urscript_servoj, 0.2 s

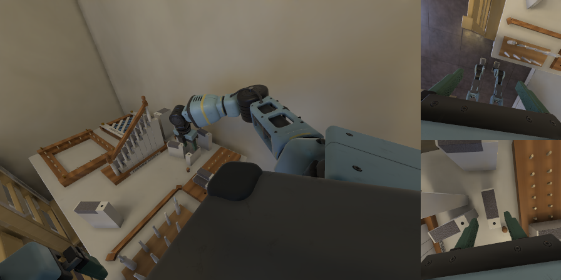R joints 117 56 -113 76 85 -75 109, 551 -492 117, 0 -21 -98, -100 -5 1, 55. L joints 114 20 -72 125 -79 104 -72, 320 47 302, 0 0 -100, 2 -100 0, 110. Torso joints 434. Base. Head -57 38. Camera 146 -72 607, 43 -66 -62, -84 -55 0
servoj([2.0377, 0.9767, -1.9719, 1.3249, 1.4829, -1.3072, 1.9060]) # right
rq_move(129) # right
servoj([1.9888, 0.3475, -1.2613, 2.1873, -1.3779, 1.8211, -1.2570]) # left
rq_move(0) # left
set_torso([0.434])
set_base([0.000, 0.000, 0.0000])
set_head([-0.9915, 0.6631])

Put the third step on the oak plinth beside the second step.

servoj([2.0083, 0.9765, -1.9726, 1.3205, 1.4663, -1.2766, 1.9276]) # right
set_base([0.000, 0.000, -0.0001])
